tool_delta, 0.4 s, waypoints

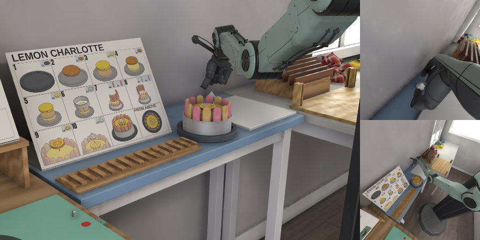R 114 438 1689, -32 94 14, 42 1 91, 26, tips 22 25 128, 22 87 130, 8 53 89, -13 48 80. Base. Camera 486, 1 32 95, 100 -2 0

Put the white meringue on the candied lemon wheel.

R478517544499500501501t500500500i500501501m500500500r500501500 B500500500
